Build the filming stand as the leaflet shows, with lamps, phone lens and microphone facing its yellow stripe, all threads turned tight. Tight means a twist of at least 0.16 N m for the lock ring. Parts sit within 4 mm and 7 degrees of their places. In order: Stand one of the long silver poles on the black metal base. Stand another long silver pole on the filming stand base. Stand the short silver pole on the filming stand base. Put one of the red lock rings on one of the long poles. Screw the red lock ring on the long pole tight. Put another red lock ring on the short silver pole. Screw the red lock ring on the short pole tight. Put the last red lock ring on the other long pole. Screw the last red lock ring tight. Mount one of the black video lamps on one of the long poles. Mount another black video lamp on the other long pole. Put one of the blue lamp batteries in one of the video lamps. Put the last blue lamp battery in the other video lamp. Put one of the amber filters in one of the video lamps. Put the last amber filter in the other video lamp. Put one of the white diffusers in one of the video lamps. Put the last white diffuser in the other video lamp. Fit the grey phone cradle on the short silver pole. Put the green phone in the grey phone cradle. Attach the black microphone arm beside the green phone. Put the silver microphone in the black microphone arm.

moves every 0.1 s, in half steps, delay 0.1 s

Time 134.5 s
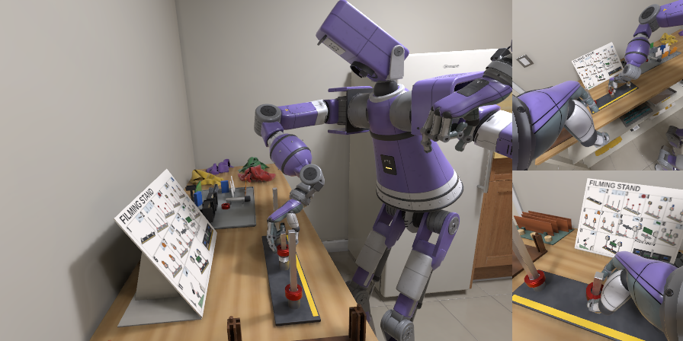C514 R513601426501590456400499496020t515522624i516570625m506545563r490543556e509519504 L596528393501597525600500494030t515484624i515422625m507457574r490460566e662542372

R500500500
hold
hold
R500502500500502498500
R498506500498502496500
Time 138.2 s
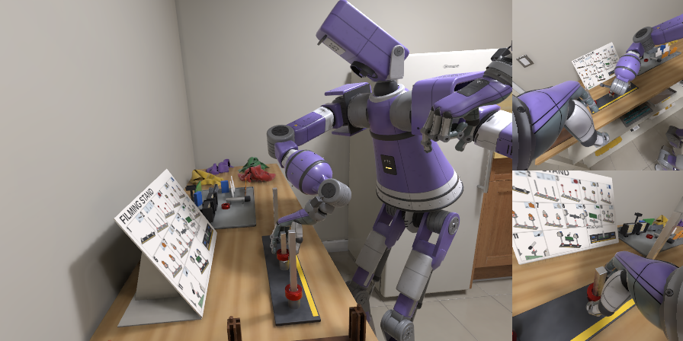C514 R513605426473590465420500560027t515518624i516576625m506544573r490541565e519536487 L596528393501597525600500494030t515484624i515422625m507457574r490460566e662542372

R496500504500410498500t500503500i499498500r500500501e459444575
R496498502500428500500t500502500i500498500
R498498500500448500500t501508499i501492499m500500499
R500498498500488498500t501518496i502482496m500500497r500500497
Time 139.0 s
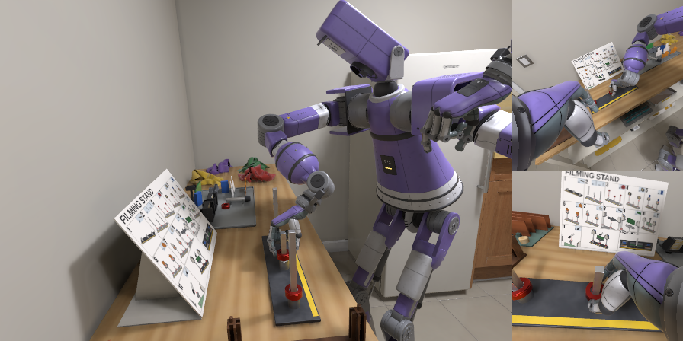C514 R513605427488590458404500529019t514522624i514570624m506543570r490541563e512527499 L596528393502597525600500494030t515484624i515422625m507457574r490460566e662542372

R506500494500608502500t503519496i503483496m500500497r500500497
R506500490500614502500t503515497i502487498m500500497r500500497e573568418
R504502490500614500500t503512498i502490498m500500497
R502502494502606500500t504508499i501492499m500500497r500501497e575522419
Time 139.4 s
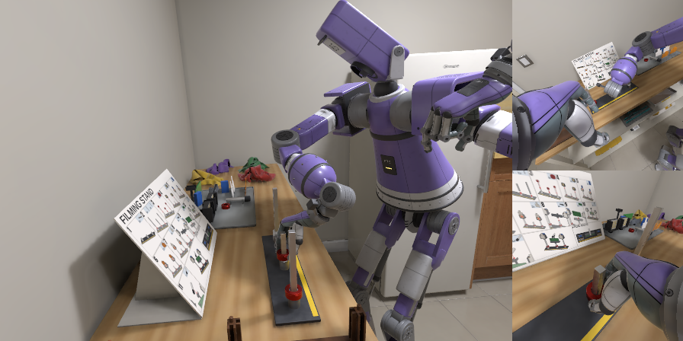C514 R514605426462590479452500588020t513523624i515572625m506544566r490541559e523540483 L596528393502597525600500494030t515484624i515422625m507457574r490460566e662542372

R502502494502594500500t503504499i501495499r500501499e571496422
R500502494500574502500t500502500i500498500m500500501r500500501
R498500496498552502500t499500500i500501500
R498500500500510500500t499499500i500501500
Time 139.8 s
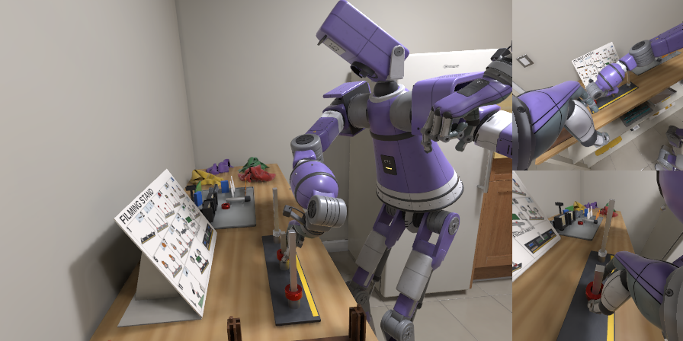C514 R514605426456590506512500599021t513522624i515572625m507543565r490541558e538542467 L596528393502597525600500494030t515484624i515422625m507457574r490460566e662542372

R498502502500470500500t500499500i500502500
R498502506500438500500t500498500i500502500
R498500508500420500500t500497500i500503500e434504566
R498500508500402500500t501497500i500502500m500500502r500499502e429502582
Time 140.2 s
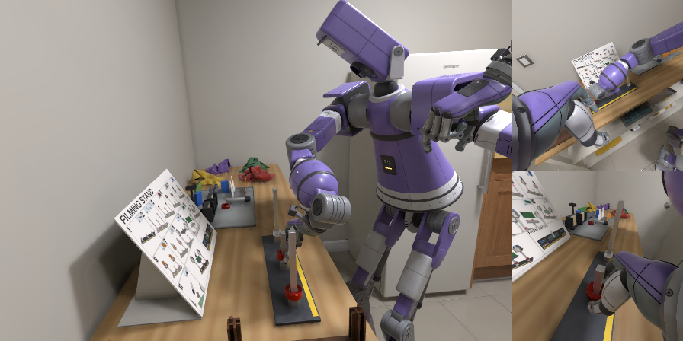C514 R513605426456590494486500599024t513520624i515575625m506544566r490541559e534542470 L596528393502597525600500494030t515484624i515422625m507457574r490460566e662542372

R496498506498392500500m500500503e427468579
R494498506500390500500m500500504r500500503
R494500508502388500500t501500500m500500505r500500504
R498502506502398498500t501500500m500500504r500500504
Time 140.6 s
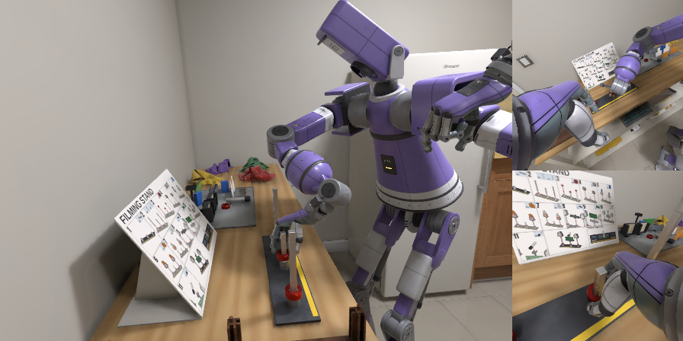C514 R513605426473590465420499560027t514517624i515576625m506543570r490540561e519536487 L596528393501597525600500494030t515484624i515422625m507457574r490460566e662542372

R496500504500410498500t501503500i500497500m500500504r500500504
R496500502500426498500t501503500e470454563
R496498500498444498500t501512498i501488498m500500499r500500499
R498498498498470500500t500503500i500497500m500500501r500500501
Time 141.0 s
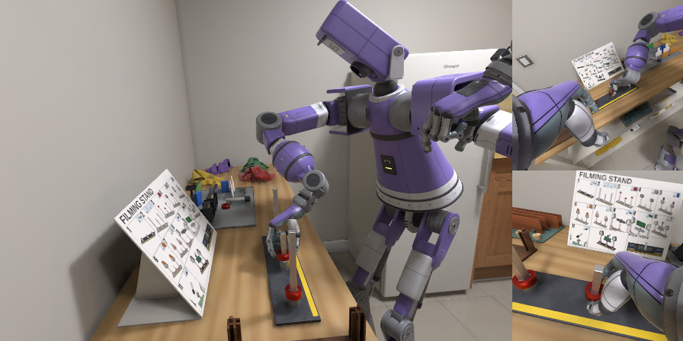C514 R513605427498590457400500503024t515520624i515574625m507543574r490540566e510525503 L596528393502597525600500494030t515484624i515422625m507457574r490460566e662542372

R498498498500490500500t501508499i501492499m500500499r500500499
Rt501516496i502483496m500500497r500501498
R500500500t502521495i503479494r500500497
R500500500498504500500t501516496i502485496m500500497r500500497
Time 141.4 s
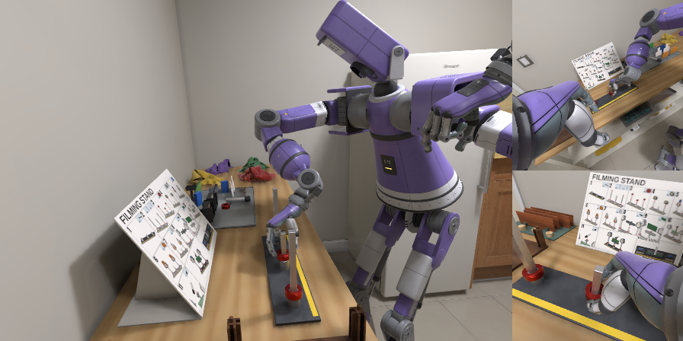C514 R513605427502590457400500495020t515522624i515570625m507543571r490541564e509523506 L596528393502597525600500494030t515484624i515422625m507457574r490460566e662542372

R502500500498520500500t501515497i502486497m500500497r500500497
R504500498500540500500t501513498i502488498m500500497r500500497
R504500498500564500500t501511498i501489498m500500497r500500497
R504500498500582500500t502510498i501490498m500500497r500501497
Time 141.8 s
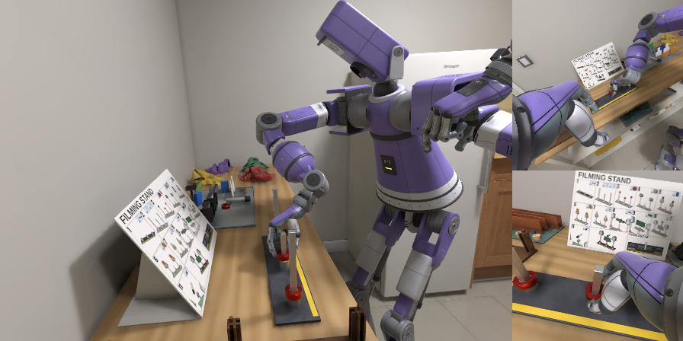C514 R513605427494590456401500514020t514522624i515571625m507543568r490541560e510526503 L596528393502597525600500494030t515484624i515422625m507457574r490460566e662542372

R506500496500598500500t502508499i500493499m500500497
R506500492500610500500t503506499i501496499m500501498
R506500490500616500500t503505500i500497500m500501500e575566413
R506500492502614500500t503504500i500498500m500500502r500500502
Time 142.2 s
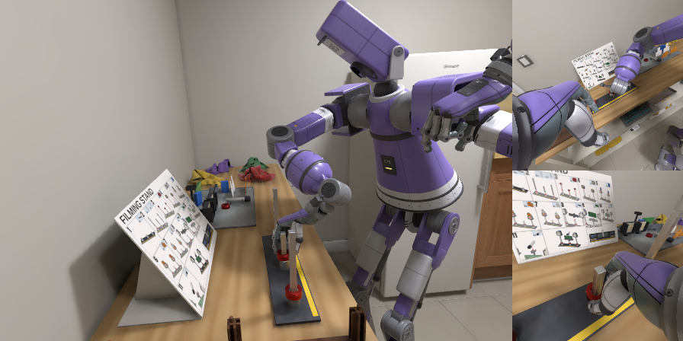C514 R513605426467590471436501576021t513521624i515571625m507544564r490542558e519536487 L596528393502597525600500494030t515484624i515422625m507457574r490460566e662542372

R506502496502604500500t503503500i500496499m500500504r500500503e575520419
R504502494502592500500t502502499i501497499m500500502r500500502e571496424
R502500494500572500500t499501500i500499500m500500499r500500499
R500500496500552500500t498500500i500501500m500500497r500500498
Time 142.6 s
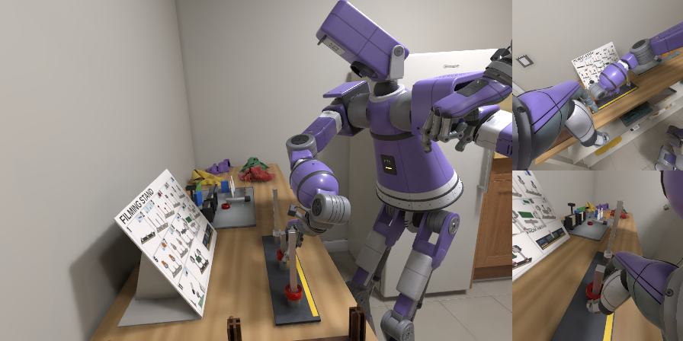C514 R514605426456590501502500600022t516521624i515572625m507544568r490542560e535542470 L596528393502597525600500494030t515484624i515422625m507457574r490460566e662542372

R500500500500510502500t499499500i500501500r500500498
R498500502500470502500t500498500i500502500
R496500506498438500500t500497500i500502500
R496502508500418500500t500497500i500504500e430504568
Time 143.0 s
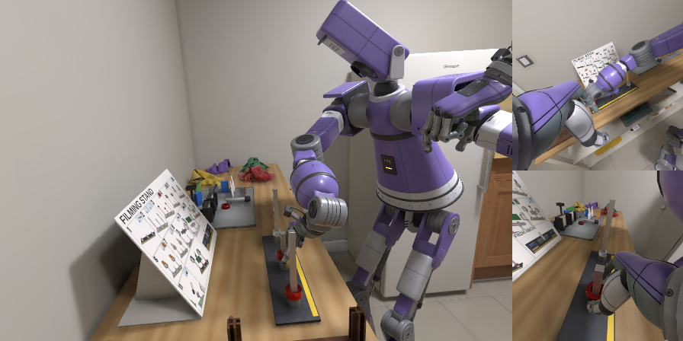C514 R514605426456590501501500600025t514519624i515574626m507544565r490542558e538542467 L596528393502597525600500494030t515484624i515422625m507457574r490460566e662542372

R496502510500402500500i500503500m500500504r500499503e429504582
R496500506500394500500t501499500i500501500m500500506r500499505e427468579
R494498506500388500500m500500506r500499506
R496500508500388500500t501500500m500500505r500500505
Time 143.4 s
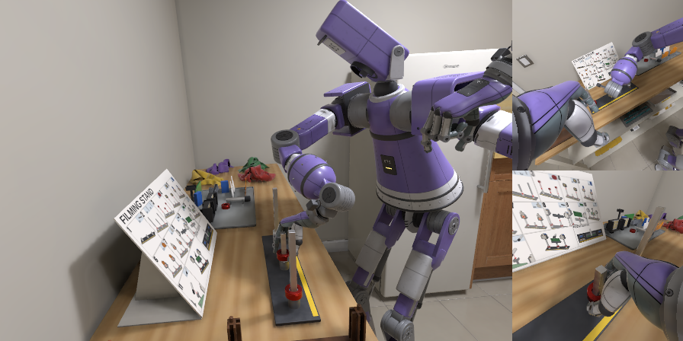C514 R513605426466589471434500575028t514517624i515577626m507544569r490541562e523540483 L596528393501597525600500494030t515484624i515422625m507457574r490460566e662542372

R496500506500398498500m500500504r500500503
R496500504500410498500t500503500i500496500r500500502
R496498500500426500500t500505500i500494500e472454563
R496498500500448500500t500505500
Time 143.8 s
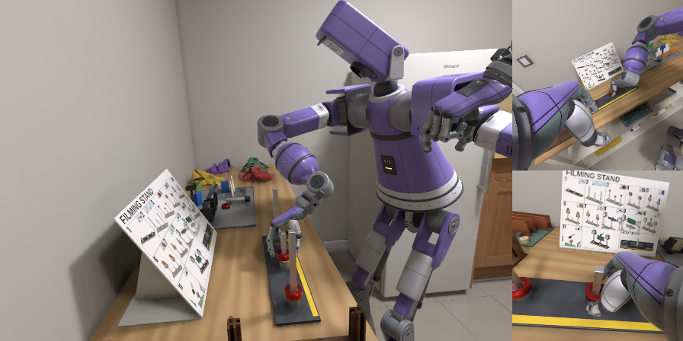C514 R513605427494590457401500514026t515518624i515575626m507544574r490540566e512528500 L596528393501597525600500494030t515484624i515422625m507457574r490460566e662542372

R498498500500490498500t501508499i501492499r500500499
R502500500500530498500t501514497i502486496m500500497r500500497
R504500496500562500500t501516496i502485496
R506500496500582500500t501512497i501488497m500500497r500500497
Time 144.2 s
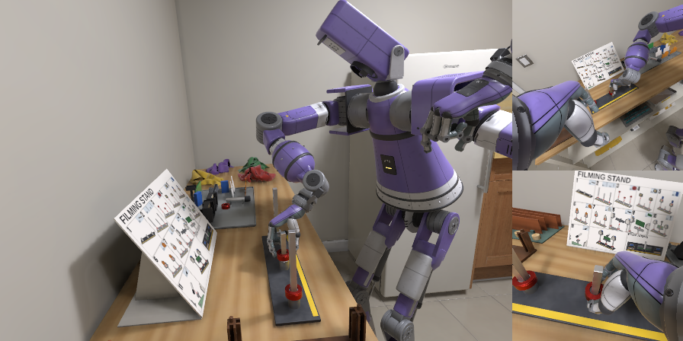C514 R513605427494590457401500514021t515522624i516570625m507544572r490540564e510525503 L596528393502597525600500494030t515484624i515422625m507457574r490460566e662542372

R506500494500600500500t502512498i501490498m500500497r500500497
R506500492500608502500t503511498m500500497
R506500490500616502500i501491498m500500497r500500497e573568414
R506500490500614500500m500500497e579558419
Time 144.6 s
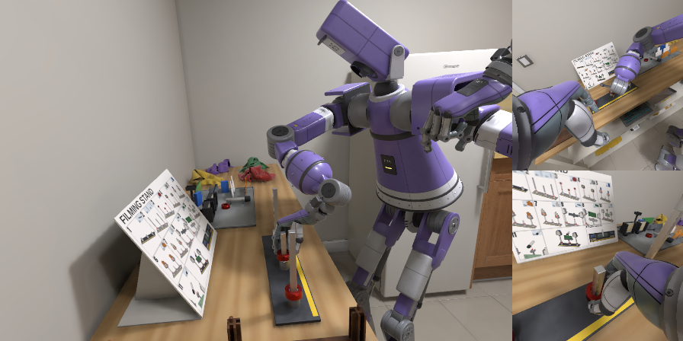C514 R513605426467590471435500576021t513521624i515570625m507544569r490540561e519536487 L596528393502597525600500494030t515484624i515422625m507457574r490460566e662542372

R504502492502606500500t505509499i501491498m500500497r500501497e577522419
R502502492502594502500t504506499i501493499e575494419
R500500494500576502500t500502500i500498500m500500501r500500501e564490436
R498498496498554500500t498499500i500501500m500500502
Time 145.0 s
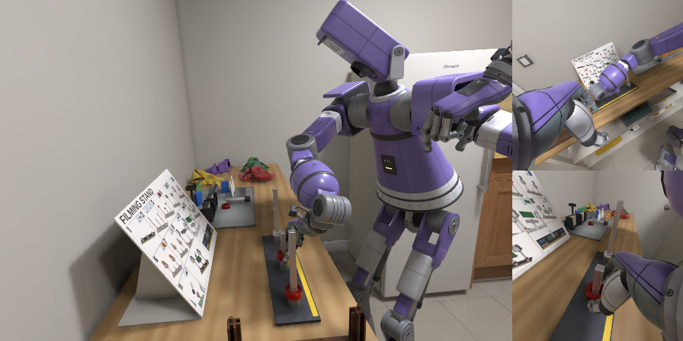C514 R514605426456590501501499600021t514522624i515572625m507544566r490541558e535542470 L596528393502597525600500494030t515484624i515422625m507457574r490460566e662542372

R498500500498512500500t499498500i500501500
R500502502500470500500t500498500i500501500
R498500506500438500500t500498500i500502500e444502550
R498500508500418500500t500498500e434506568
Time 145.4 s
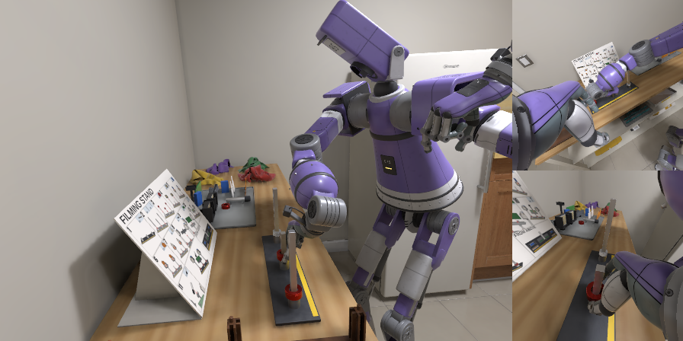C514 R513605426456590500500500600024t513520624i515573625m507544567r490541560e538542467 L596528393502597525600500494030t515484624i515422625m507457574r490460566e662542372

R496500508500404500500i500502500m500500501r500500501e431504580
R496500506500392500500t501499500m500500503r500499502e427468577
R496498506500390500500m500500504r500499504
R496500506500392500500t502499500m500500504r500500504
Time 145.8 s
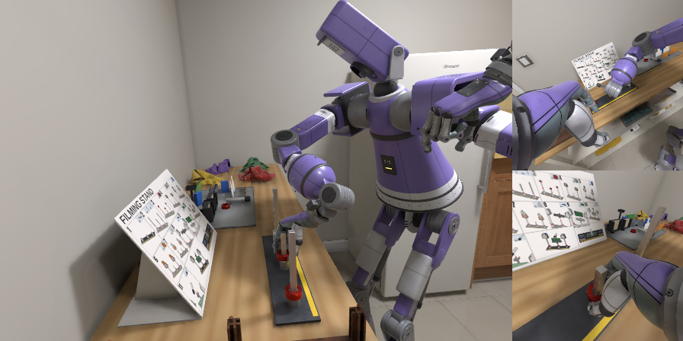C514 R513605426467590471434500575026t513518624i515576625m507544569r490540561e523540483 L596528393501597525600500494030t515484624i515422625m507457574r490460566e662542372

R496502506500398498500
R496500504500410498500t501502501i500497500m499500503r500500503
R496498502500428498500t501505501i500495500e472454561
R496498500500446500500i500496500
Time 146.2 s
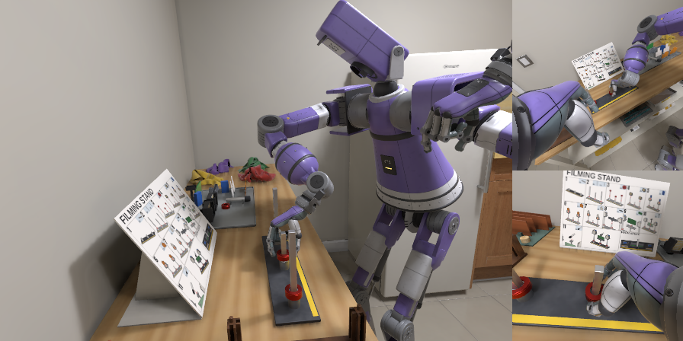C514 R513605427494590457401500514026t515518624i515574625m506544573r490540565e512528500 L596528393501597525600500494030t515484624i515422625m507457574r490460566e662542372

R498500498500470500500t500505499i500495499
Rt500511498i501489498m500500498r500501498
Rt501515497i502485497m500500497r500500497
Rt501512497i502487497
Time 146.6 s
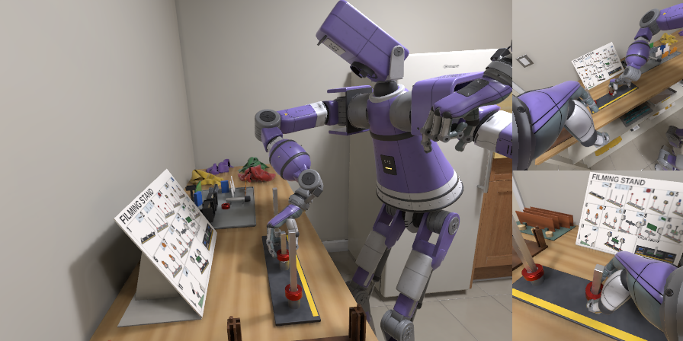C514 R513605427502590457400500495020t515522624i515571625m506543573r490540565e509523506 L596528393502597525600500494030t515484624i515422625m507457574r490460566e662542372

R500498500498504500500t500511498i501489498m500500497r500500497
R500498500498520500500t500508498i500492498m500500497r500500497
R502500498500540498500t500507499i500493499m500500497r500500497
R504500498500562498500t501506499i500494499m500500497r500500497
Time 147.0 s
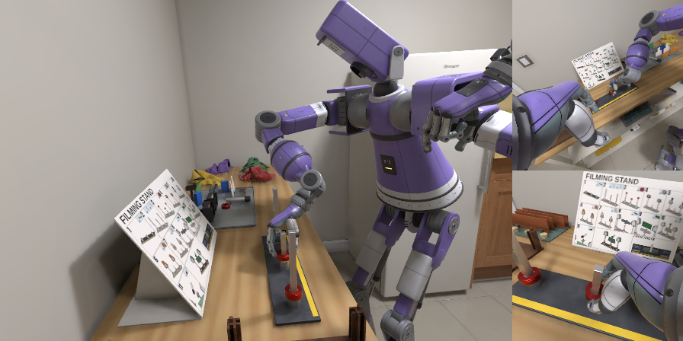C514 R513605427498590456400500505021t514521624i515570625m506544569r490540561e510524505 L596528393502597525600500494030t515484624i515422625m507457574r490460566e662542372

R506500498500582500500t502506499i501496499m500500497r500501498
R506500496500598502500t503505499m500501498
R508500494502604502500t502504500i500498500m500501500r500501500
R506500494502582500500t503507499i500496499m500500502r500500501
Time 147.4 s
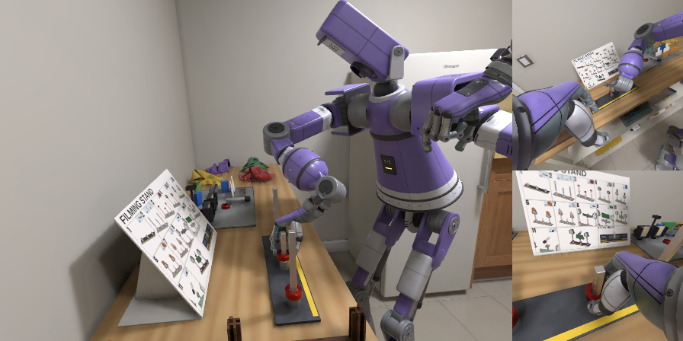C514 R513605427473590465421500561022t514521624i515571625m506544566r490541559e516534491 L596528393502597525600500494030t515484624i515422625m507457574r490460566e662542372

R504500496500556500500t503512498i501491498m501500500r500501500
R502500498500540500500t502510498m500500498r500501498e529532477
R502500498500538500500t502509499m500500497
R502500498500538502500m500500497r499501498
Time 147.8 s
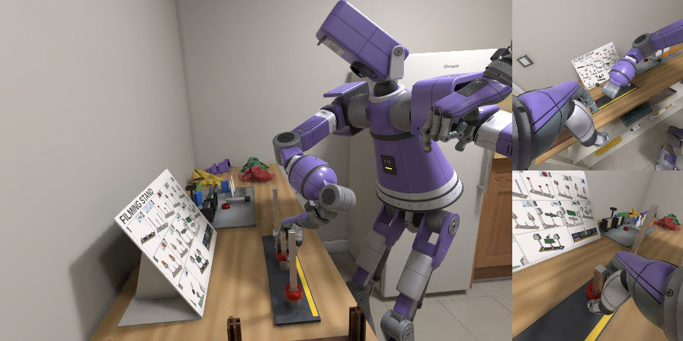C514 R513605426462590479452500588021t515522624i515571625m506544566r490542558e525541481 L596528393502597525600500494030t515484624i515422625m507457574r490460566e662542372

R502500498500540502500m500501498r499501498
R502500496500558500500i501492499e540496453
R500500494500574500500t501506499i500494499e556486434
R500500492500572500500t500502500i500498500m500499500r500500501
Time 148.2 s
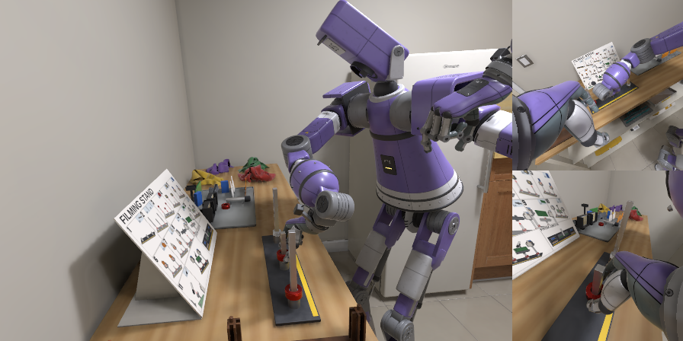C514 R514605426456590495488500599021t515522625i515571625m506545563r489543556e532543474 L596528393502597525600500494030t515484624i515422625m507457574r490460566e662542372

R500500496500552500500t500499500i500501500m500499501
R500500500500510500500t500498500
R498500502500470500500t500498500i500501500
R496500506500438500500t500497500i500502500
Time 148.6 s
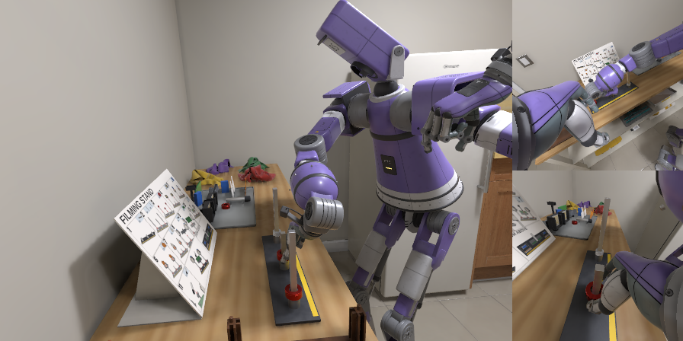C514 R514605426456590505511500599023t515520625i515573625m506544564r489543557e541542465 L596528393502597525600500494030t515484624i515422625m507457574r490460566e662542372

R496500508500418500500t500497500i500503500e430504570
R496500508500404500500e431504582
R496500506498392500500i500501500m500499504r501498504e425468581
R496500506498388500500m500500506r501498506
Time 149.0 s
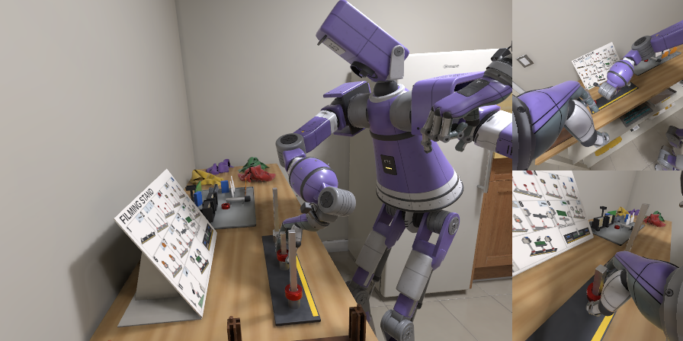C514 R513605426461590478451500587028t515517625i515576625m506544564r489543557e527542479 L596528393501597525600500494030t515484624i515422625m507457574r490460566e662542372

R496500508500390500500m500499507r500498507
R496500506502398500500m500500506r500499505
R494500504502408500500t500504500i500497500m500500505r500499503
R496500502500428498500
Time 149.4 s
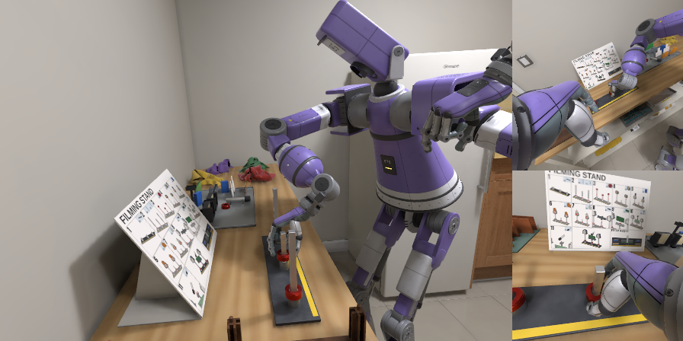C514 R513605427487590458404499528027t515517625i515576625m506543572r490540565e514530496 L596528393501597525600500494030t515484624i515422625m507457574r490460566e662542372

R496498500500450498500t501513498i501488498m500500499r500500499
R500498500500490498500t500502500i500499500m500501500r500500501
R502498498498530500500t501510498i501491498m500500499r500500499e509510474
R504500496498562500500t501516496i502486497m500500497r500500497
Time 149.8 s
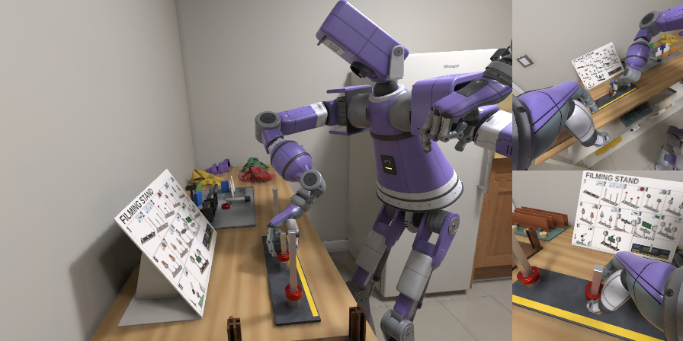C514 R513605427498590456400500504022t515521625i515572625m506544573r490540565e510525505 L596528393502597525600500494030t515484624i515422625m507457574r490460566e662542372

R504500496500582500500i502485496r500500497
R504500494500598500500i501486497m500500497r500500497
R506500492500610500500t504514497i501488497m500500497r500500497
R506498490500614502500t505514498i501489498m500500497e573568418
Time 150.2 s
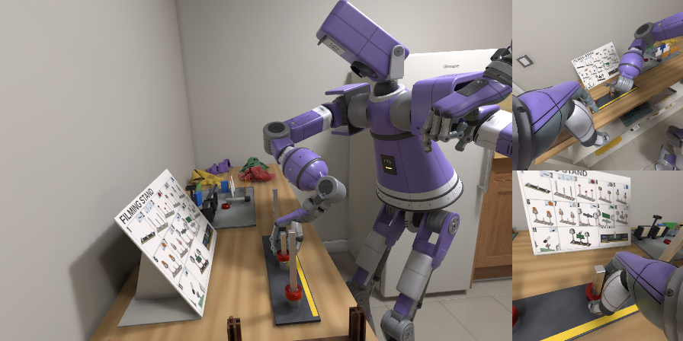C514 R513605426473590465421501561020t513522624i515570625m506543570r490540562e516533491 L596528393502597525600500494030t515484624i515422625m507457574r490460566e662542372

R504500492502614500500t505513498i501489498m500500497r500500497
R504502494502604500500i501489498m500500497r500501497e575522419
R502502494500592502500t504509499i501492499r500500498e569494424
R500500494500576502500t500503500i500497500m500500501r500500501
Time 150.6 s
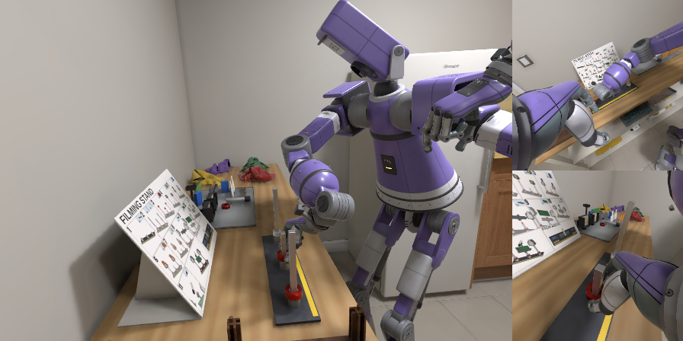C514 R514605426457590494486500599020t514522624i515571625m506544566r490541558e531543474 L596528393502597525600500494030t515484624i515422625m507457574r490460566e662542372

R498500496500554500500t498500500i500501500
R498500500500512500500t499499500i500501500r500500502
R500502502498470500500t500498500i500502500
R500502506498438500500t500498500i500502500
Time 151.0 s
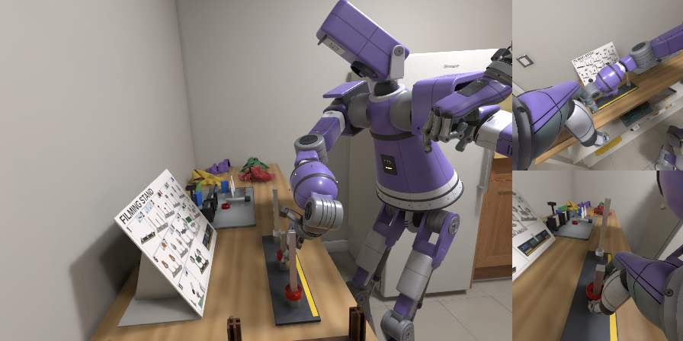C514 R513605426456590505511500599022t512521624i515573626m506544567r490540560e541542465 L596528392502597525600500494030t515484624i515422625m507457574r490460566e662542372

R498500508500420500500t500497500i500502500e434506568
R496500508500402500500e431504580
R496500506500394500500e427468577
R496498506500390500500t501499500m500500503r500500502
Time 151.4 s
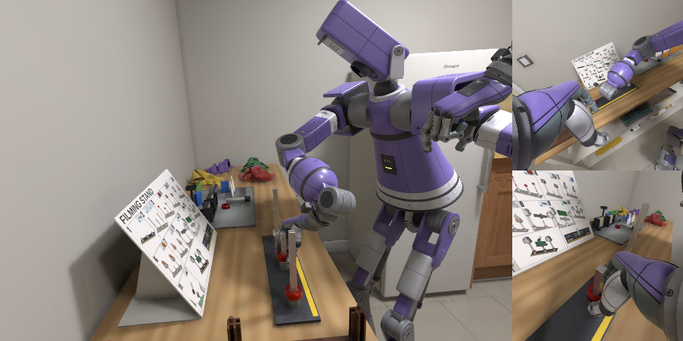C514 R513605426461590478451500587026t512518624i515575626m506544567r490540560e527542479 L596528393501597525600500494030t515484624i515422625m507457574r490460566e662542372

R496500508502388500500t502499500m500500505r500500504
R496500506500398498500
R496500504500410498500t502504500i500497500m500500504r500500504
R496498500500428500500i501495499
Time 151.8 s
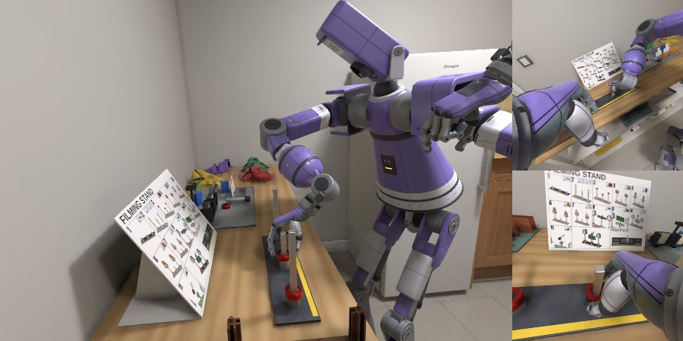C514 R513605427487590458404500528027t514517624i515575626m506543572r490540564e513530496 L596528393501597525600500494030t515484624i515422625m507457574r490460566e662542372

R496498500500444500500t502514498i502487498m500500499r500501500e482464547
R498500500500468498500t500503500i500497500m500500501r500500501
Rt501511498i501490498m500500499r500500499
Rt501519495i502482495m500500497r500500497
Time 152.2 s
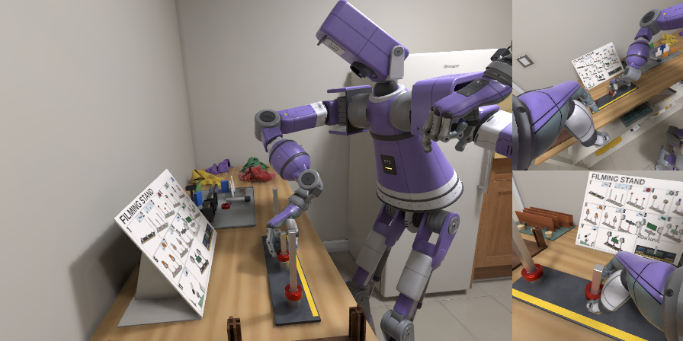C514 R513605427502590456400500494021t515521624i515572625m506543573r490541565e509523506 L596528393501597525600500494030t515484624i515422625m507457574r490460566e662542372

Rr500500497
Rt500516496i502484496m500500497r500500497
Rt500514497i502486497m500500497r500500497
R500498498500512500500t500512498i501487498m500500497
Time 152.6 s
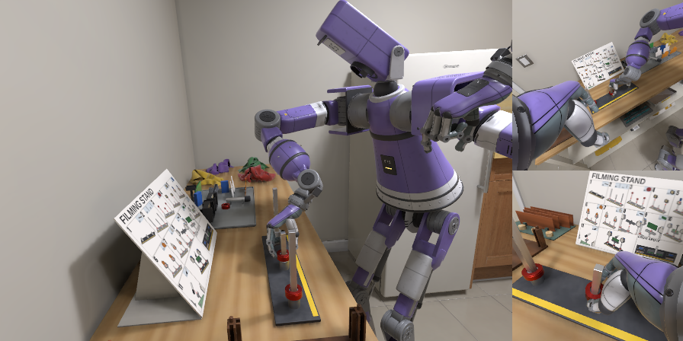C514 R513605427503590456400500495020t515522624i515571625m506543569r490541562e509523506 L596528393502597525600500494030t515484624i515422625m507457574r490460566e662542372

R502498498500530500500t500511498i501488498m500500497r500500497
R504500498500552500500t501510498i501490498m500500497r500501497
R504502498500574500500t502508499i501492499m500500497
R506500496500590500500t502506499i500495499m500501498
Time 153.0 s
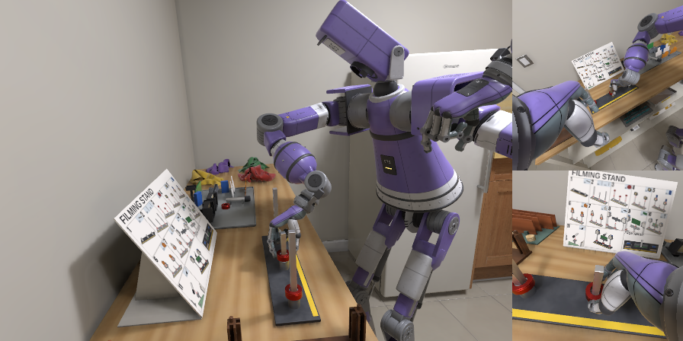C514 R513605427491590457402500522020t513521624i515570625m507543565r490541558e511527501 L596528393502597525600500494030t515484624i515422625m507457574r490460566e662542372

R506500494500604502500t502505499i500497499m500501500r500501500
R506500490500612502500t503504499i500498499m500500502r500500502
R506500490500616500500t503503500i500499500m500500504r500500503e579566417
R506502494502610500500t503505500i500495500r500499503e579544421
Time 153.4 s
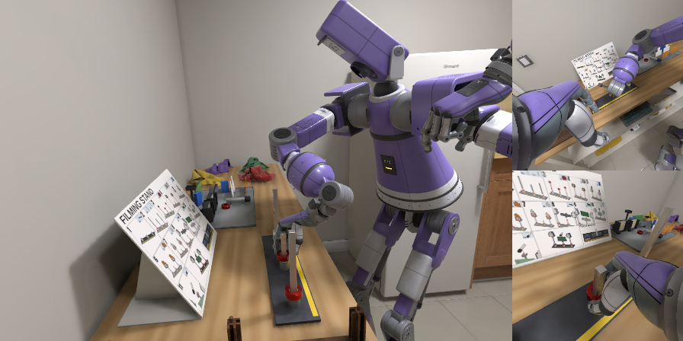C514 R513605426464590475444501583022t514521624i515572625m507544565r490542558e521538485 L596528393502597525600500494030t515484624i515422625m507457574r490460566e662542372

R506504496502598500500t501508499i501489498m500500501r500500501e573508421
R504502494500582500500t500505499i501495499
R502500494500564500500t499500500i500501500m500500499r500500499
Rt499499500i500502500m500500499r500500499
